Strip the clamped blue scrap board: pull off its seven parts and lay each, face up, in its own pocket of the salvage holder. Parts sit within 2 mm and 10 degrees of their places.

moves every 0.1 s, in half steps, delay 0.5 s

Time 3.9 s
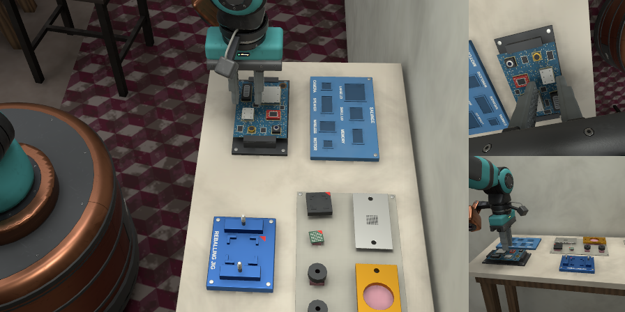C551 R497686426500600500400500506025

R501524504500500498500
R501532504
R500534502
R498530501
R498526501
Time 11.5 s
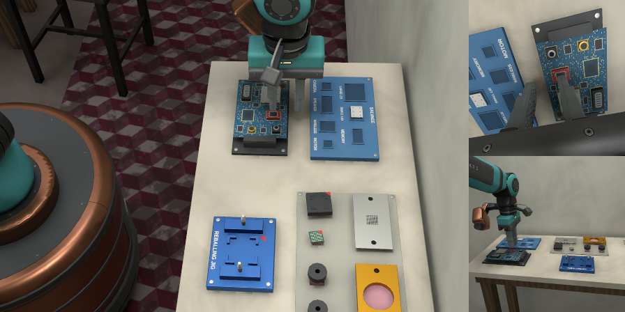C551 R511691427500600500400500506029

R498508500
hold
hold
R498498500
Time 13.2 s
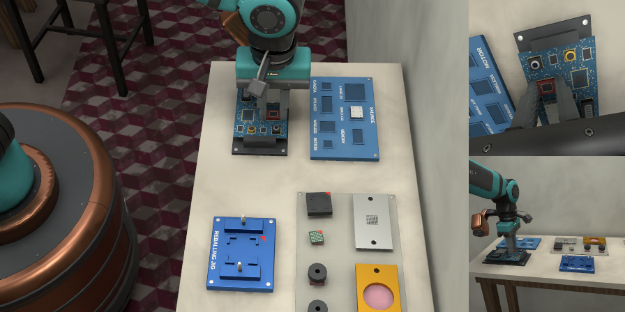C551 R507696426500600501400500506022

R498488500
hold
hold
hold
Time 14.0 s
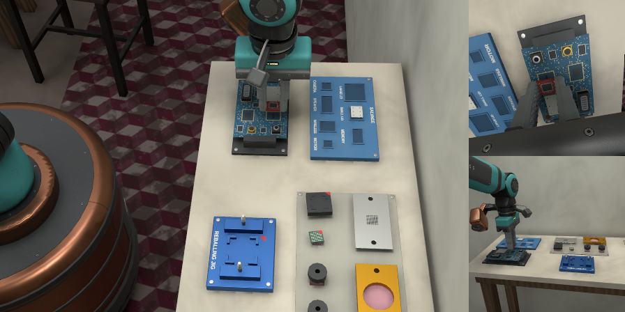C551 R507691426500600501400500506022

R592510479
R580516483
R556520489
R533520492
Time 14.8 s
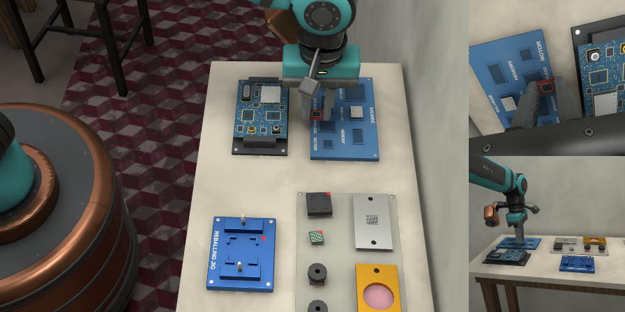C551 R526693422499600500400499506022

hold
hold
hold
R496498499500500498513
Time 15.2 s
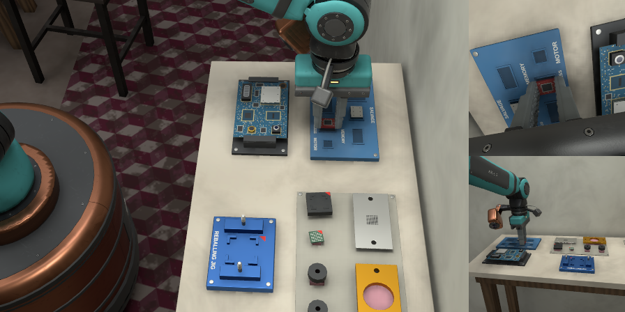C551 R529697422500600500400500506022

hold
hold
R498498500
hold
hold
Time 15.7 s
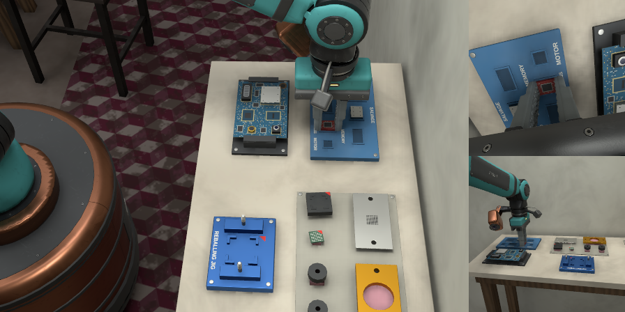C551 R529698422500600500400500506022

R498488500
R496480499
R482470498
R464466497
R434466494500502500500
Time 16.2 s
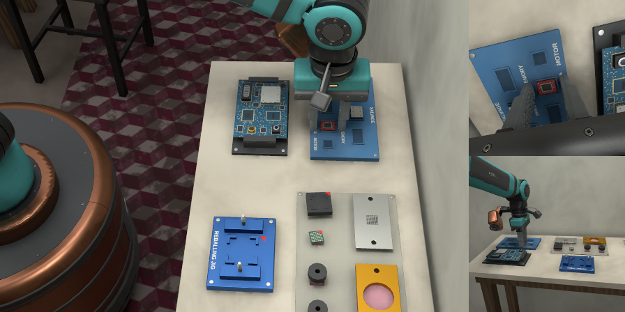C551 R529698422501600500400501506035

R409470492500502500484
R393480490
R391490490
R401496492
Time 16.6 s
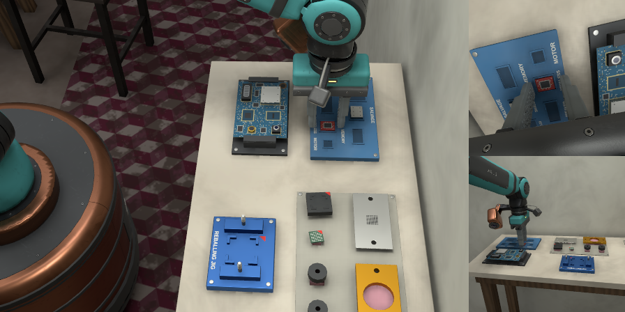C551 R528695421501600500400501506035

R418498492
R442504494
R464510497
R482518500
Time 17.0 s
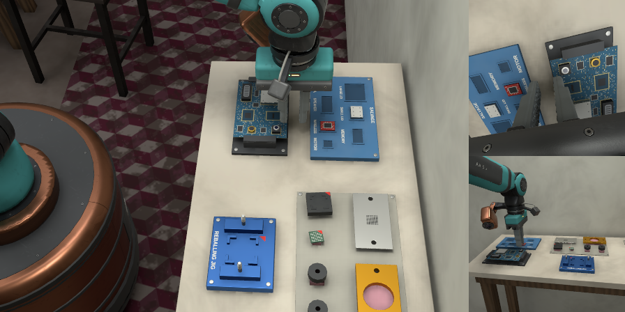C551 R512691420501600500400501507019

R494520501
R498516500
R498512500
R498506500
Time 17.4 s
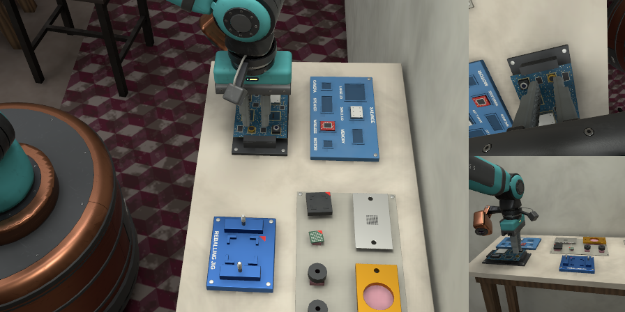C551 R499692419501600500400501507019

hold
hold
hold
R498498501500500500482
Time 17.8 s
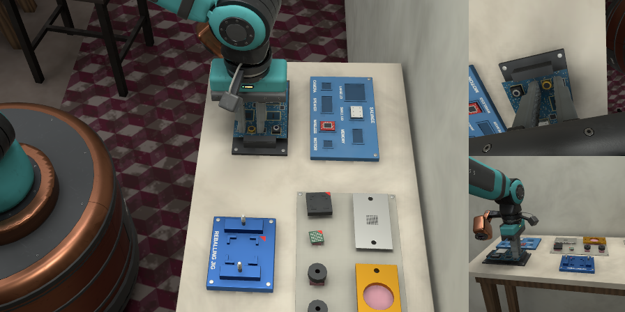C551 R498695419500600500400500507019

hold
hold
hold
R498496501
R498490501
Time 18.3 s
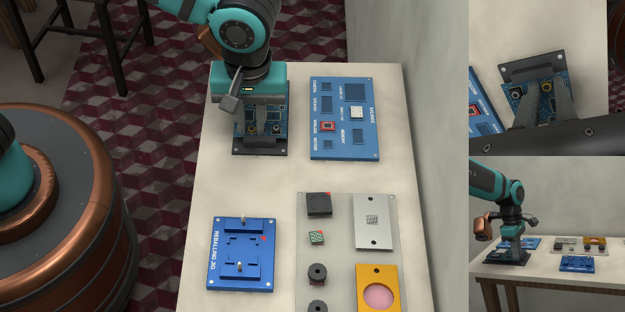C551 R498696419500600500400500507019

R498484501
R498476501
R498478500
R498478500
R498480500
hold
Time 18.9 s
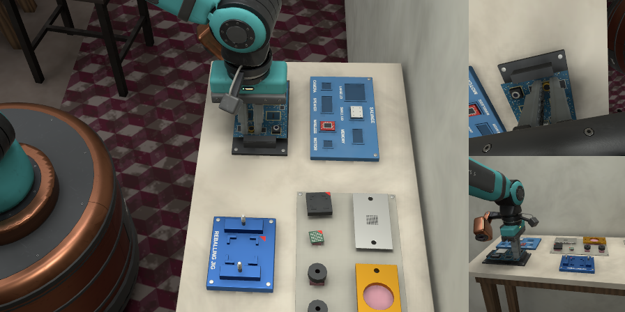C551 R498696419500600500400500507010

hold
hold
hold
R513498497
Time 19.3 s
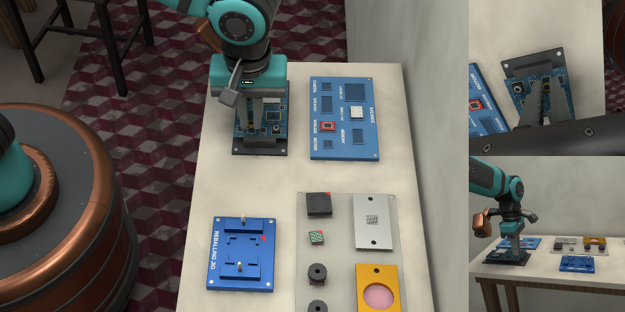C551 R498692419500600500400500507010

R531498493
R561498486
R585500482
R602498478
R604502478
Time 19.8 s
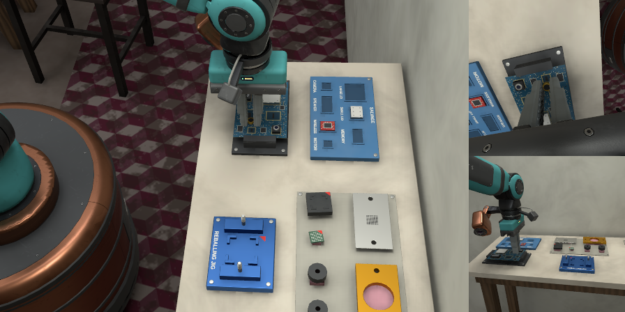C551 R498691419500600500400500507010

R594508480
R576516484
R552520488
R531522493
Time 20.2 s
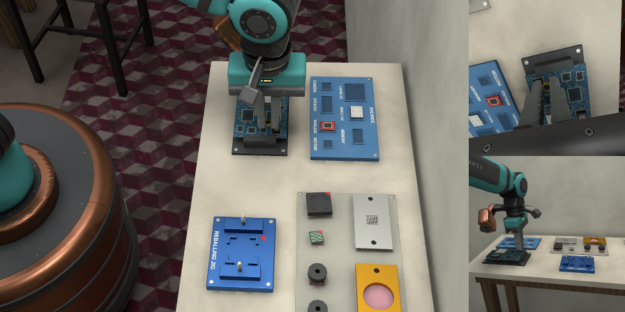C551 R507691417500600500400500507010

R513520497
R502520499
R498516500
R498510500
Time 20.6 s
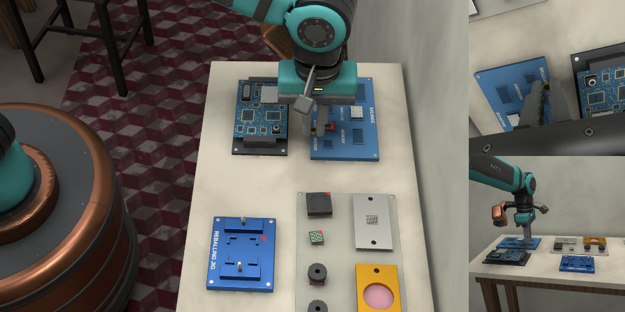C551 R524692413500600500400500507010

hold
R498500500
hold
hold
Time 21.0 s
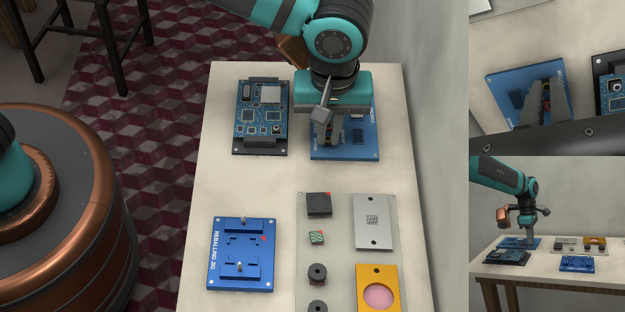C551 R528697413500600500400500507010

R498498500500500500514
hold
hold
R498498500
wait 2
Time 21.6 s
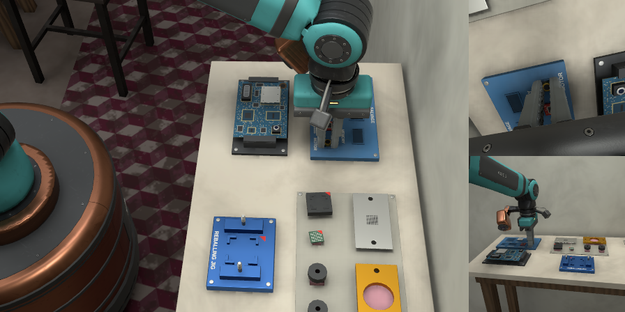C551 R528698412500600500400500507010

R498490500
R494480501
R471470507
R443464515
R411466525
R394472529500500500496
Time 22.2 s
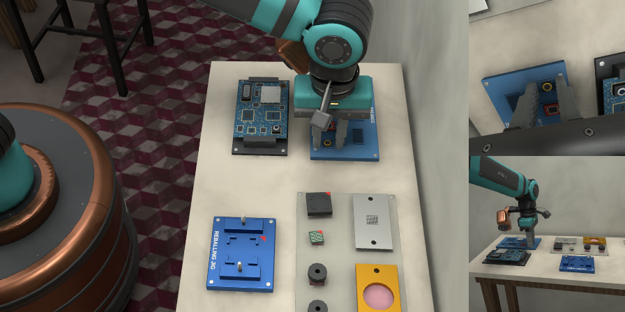C551 R528698412500600500400500507024

R409486525
R438500516
R471512507
R489518501
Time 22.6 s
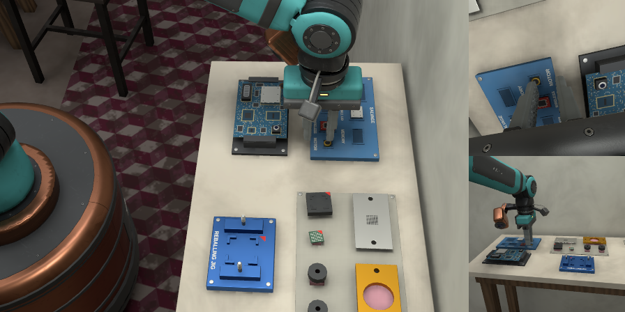C551 R523694414500600500400500507024

R496518501
R498512500
R498506500
hold
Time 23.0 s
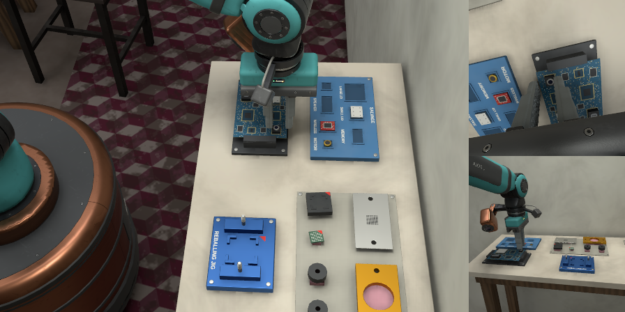C551 R509692418501600500400501507020

hold
hold
R498498501500500500480
hold
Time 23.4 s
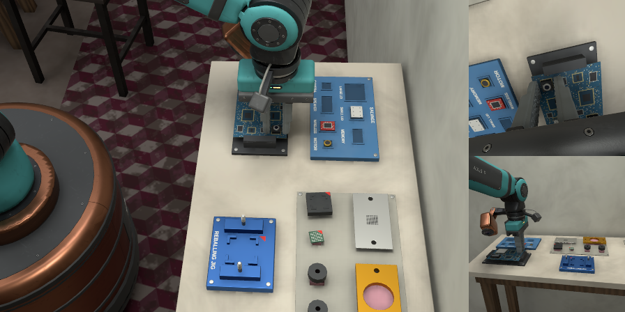C551 R508695418500600500400500507020

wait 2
R498496500
R498492500
R498488500
R498480500
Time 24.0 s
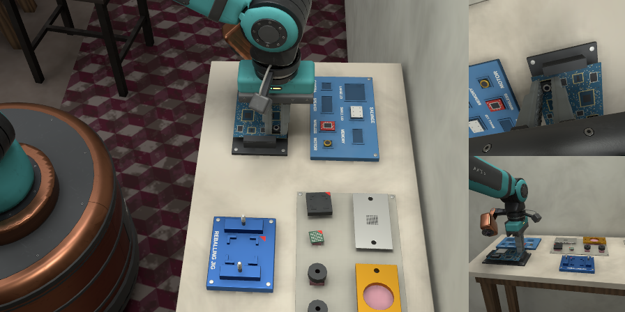C551 R508695418500600500400500507013

R498478500
R498476500
R498476500
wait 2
R498496501
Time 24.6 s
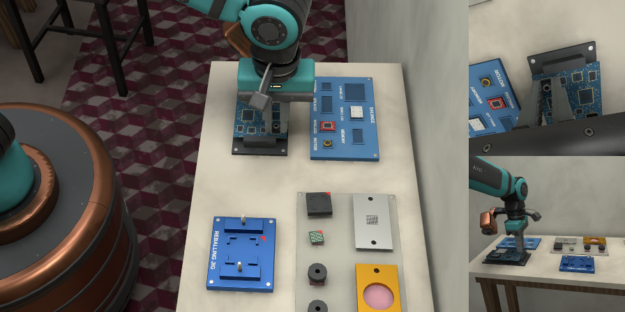C551 R508694418500600500400500507013

hold
hold
R509498513
R523498530
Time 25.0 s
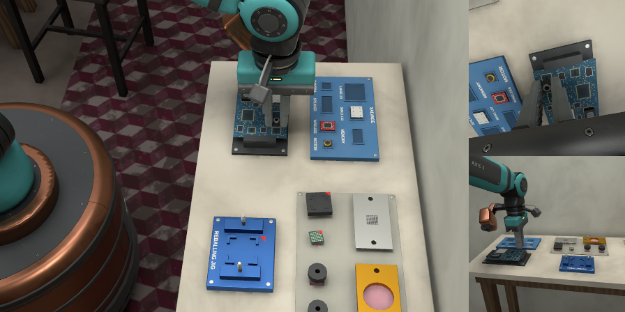C551 R508691418500600500400500507013

R546498557
R561498577
R574500592
R575504595
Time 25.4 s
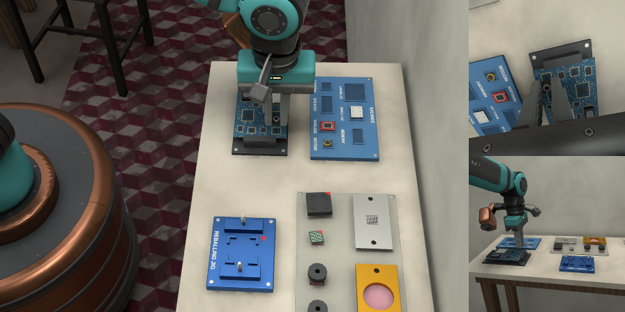C551 R508690418500600500400500507013

R568512585
R556518572
R539522549
R523522530
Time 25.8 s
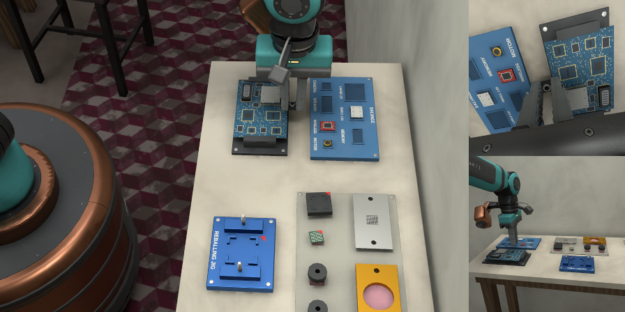C551 R516691428500600500400500507013

R509522513
R501520504
R498514500
R498510500
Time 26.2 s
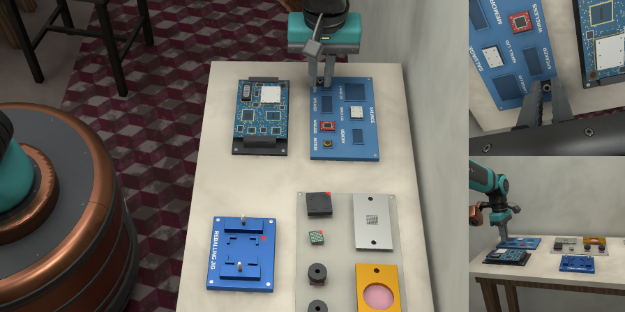C551 R528693443500600500400500507013

hold
hold
R498500500500498500513
hold
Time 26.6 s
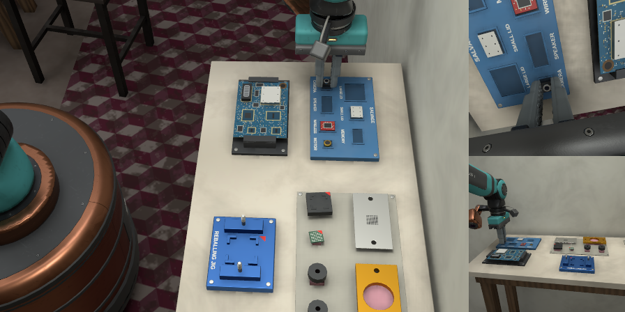C551 R530697446500600500400500507013

hold
hold
hold
hold
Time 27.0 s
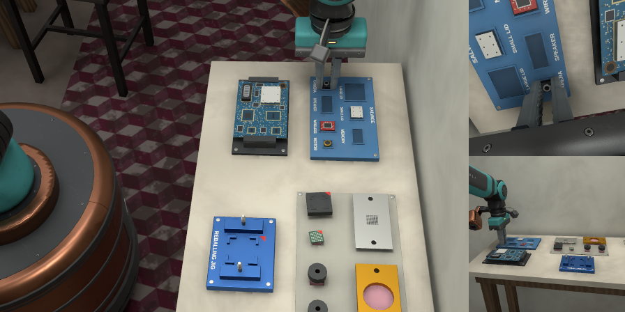C551 R531698445500600500400500507015

R498488500
R494480499
R480470497
R460466494
R429466489
R401470484500500500497
